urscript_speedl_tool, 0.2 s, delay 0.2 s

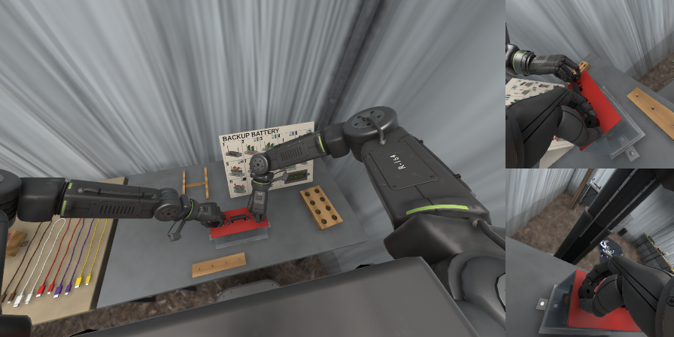R 32 610 255, 0 100 0, -17 0 -99, 17, tips 10 23 104, 20 53 105, 5 52 104, -8 34 52, -17 33 47. L -133 612 217, 0 100 -1, -97 0 -22, 17, tips 16 -24 104, 19 -54 104, 5 -54 105, -8 -34 52, -18 -33 47. Base. Camera 752, 0 80 60, 100 0 0

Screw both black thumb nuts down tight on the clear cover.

speedl(in_tool([-0.003, -0.003, 0.000, 0.03, 0.00, 1.79]), a=5) # right
rq_move(247) # right
set_thumb([0.000, 0.000, 0.000]) # right
set_index([0.000, 0.000, 0.000]) # right
set_middle([0.000, 0.000, 0.000]) # right
set_ring([0.000, 0.000, -0.005]) # right
set_little([0.000, 0.000, 0.000]) # right
speedl(in_tool([0.003, 0.002, 0.001, 0.01, 0.01, 1.72]), a=5) # left
rq_move(249) # left
set_thumb([-0.005, 0.002, 0.002]) # left
set_index([0.000, 0.000, 0.000]) # left
set_middle([0.000, 0.000, 0.000]) # left
set_ring([0.000, 0.000, -0.005]) # left
set_little([0.000, -0.003, -0.007]) # left
set_base([0.000, 0.000, 0.00])
